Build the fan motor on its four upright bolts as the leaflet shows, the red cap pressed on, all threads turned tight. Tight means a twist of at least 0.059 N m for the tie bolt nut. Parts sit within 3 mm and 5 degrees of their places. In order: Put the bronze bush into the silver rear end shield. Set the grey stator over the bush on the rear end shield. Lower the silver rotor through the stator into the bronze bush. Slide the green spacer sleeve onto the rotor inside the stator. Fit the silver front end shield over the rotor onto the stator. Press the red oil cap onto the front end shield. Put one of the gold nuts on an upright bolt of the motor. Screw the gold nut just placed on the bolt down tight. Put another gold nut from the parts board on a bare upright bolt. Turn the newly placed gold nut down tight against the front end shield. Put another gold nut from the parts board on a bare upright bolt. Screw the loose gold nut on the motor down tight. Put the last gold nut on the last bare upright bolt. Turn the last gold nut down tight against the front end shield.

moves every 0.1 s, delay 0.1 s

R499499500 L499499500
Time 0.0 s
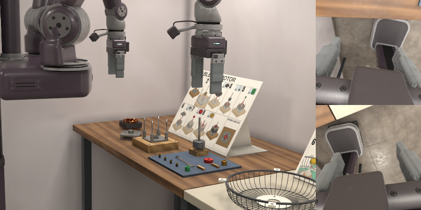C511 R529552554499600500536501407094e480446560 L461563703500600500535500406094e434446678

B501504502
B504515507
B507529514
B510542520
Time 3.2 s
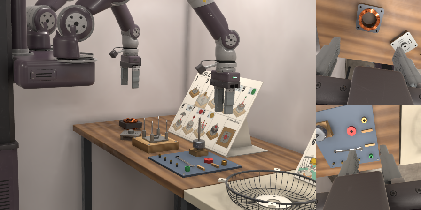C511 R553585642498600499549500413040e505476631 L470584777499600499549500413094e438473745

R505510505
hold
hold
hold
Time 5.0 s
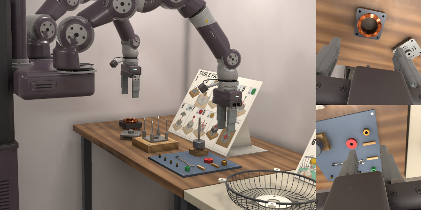C511 R555600644500600500549500413040e508490632 L470595777500600500549500413094e438482746

R499517499e501520500 L499518499e501520501
R499517499e501520500 L499517500e500519500
R500517500e501520500 L499517500e500519500
R499517500e501520500 L499518499e500519500
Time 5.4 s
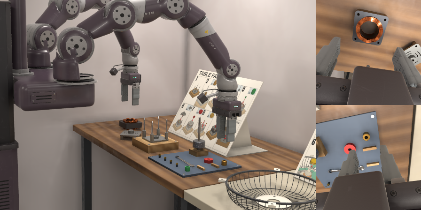C511 R555608644500600500549500413040e508498632 L470603777500600500549500413094e438490746

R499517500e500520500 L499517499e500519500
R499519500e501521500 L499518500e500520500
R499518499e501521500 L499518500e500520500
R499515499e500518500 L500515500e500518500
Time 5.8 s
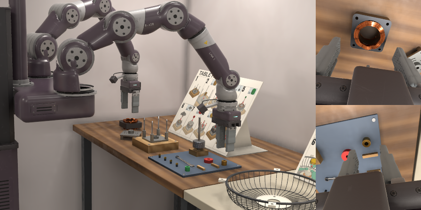C511 R555616644500600500549500413040e508507633 L469611777500600500549500413094e438499746

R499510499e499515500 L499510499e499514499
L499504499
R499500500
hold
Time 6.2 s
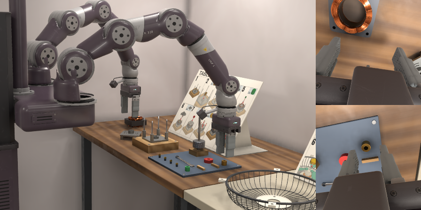C511 R555620644500600500549500413040e508512632 L470615777500600500549500413094e438504745

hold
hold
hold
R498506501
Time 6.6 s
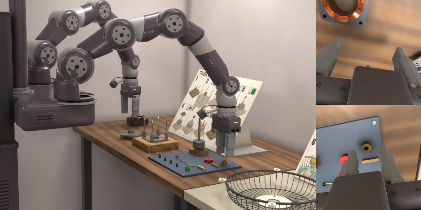C511 R555620644500600500549500413040e508512632 L470615777500600500549500413094e438504745

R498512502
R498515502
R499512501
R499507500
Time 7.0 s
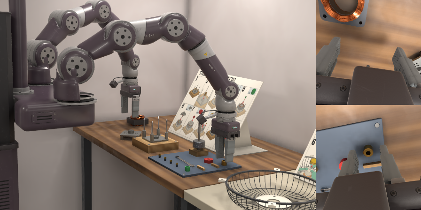C511 R555625645500600500549500413040e509515633 L470615777500600500549500413094e438504745

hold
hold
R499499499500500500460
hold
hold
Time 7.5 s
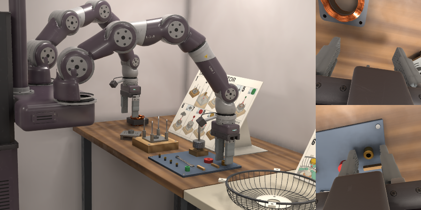C511 R555626645500600500549500413035e509517633 L469615777500600500549500413094e438504745

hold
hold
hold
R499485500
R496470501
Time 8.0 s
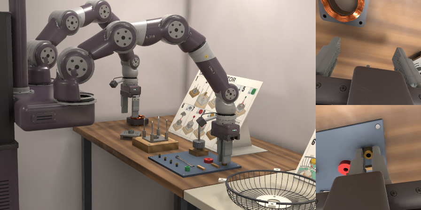C511 R555626645500600500549500413016e509517633 L469615777500600500549500413094e438504745

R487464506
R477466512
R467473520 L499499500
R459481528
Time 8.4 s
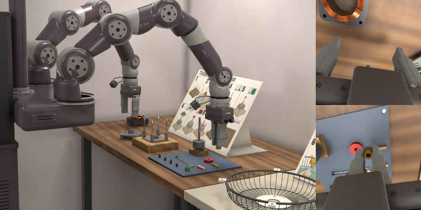C511 R548611648501600500549500413016e503505634 L469615777500600500549500413094e438504745

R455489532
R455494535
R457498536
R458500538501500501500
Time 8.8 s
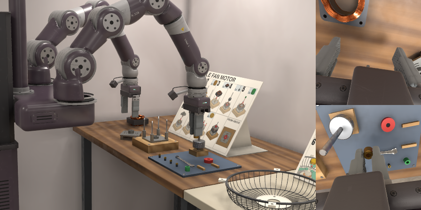C511 R530607663501600499549499413016e492495642 L469615777500600500549500413094e438504746

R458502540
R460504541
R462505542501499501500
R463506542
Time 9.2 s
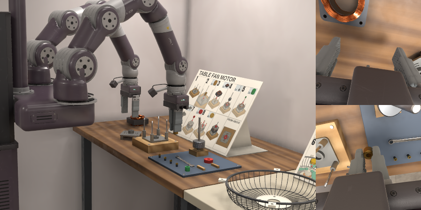C511 R513609680500600499549499413016e484493653 L469615777500600500549500413094e438504745

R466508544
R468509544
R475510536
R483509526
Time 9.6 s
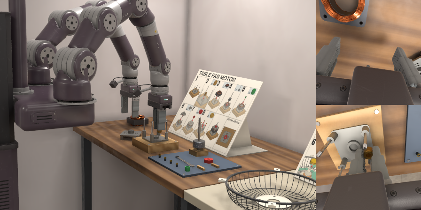C511 R500612698500600499550499413016e476497665 L469615777500600500549500413094e438504745

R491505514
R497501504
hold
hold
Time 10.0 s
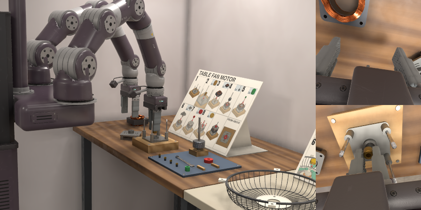C511 R497614704500600500550500413016e474500669 L469615777500600500549500413094e438504745

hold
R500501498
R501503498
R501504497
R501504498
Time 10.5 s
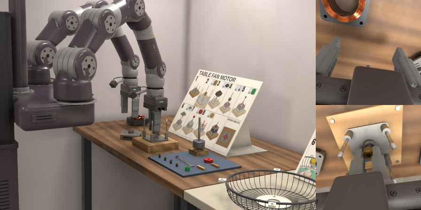C511 R497615703500600500550500413016e474501669 L469615777500600500549500413094e438504746

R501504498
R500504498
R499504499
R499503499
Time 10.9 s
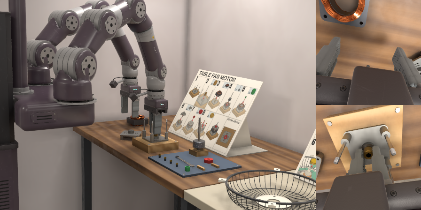C511 R497617703500600500550500413016e475502670 L469615777500600500549500413094e438504746

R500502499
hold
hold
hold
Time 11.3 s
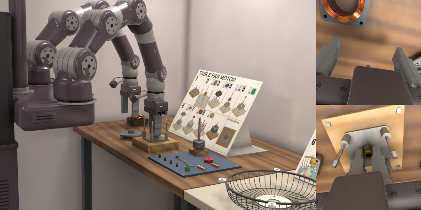C511 R497619703500600500550500413016e475503670 L469615777500600500549500413094e438504746

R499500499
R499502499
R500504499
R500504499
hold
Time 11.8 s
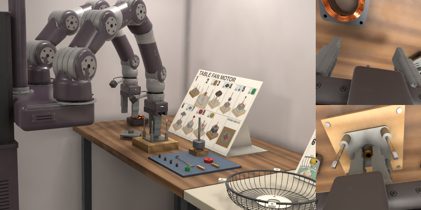C511 R497619703500600500550500413016e475504671 L469615777500600500549500413094e438504746

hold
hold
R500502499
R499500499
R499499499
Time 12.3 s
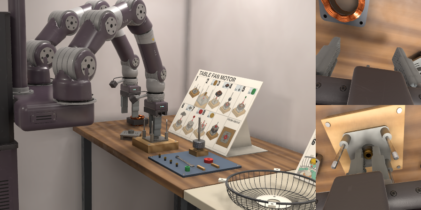C511 R497619703500600500550500413016e475504671 L469615777500600500549500413094e438504746

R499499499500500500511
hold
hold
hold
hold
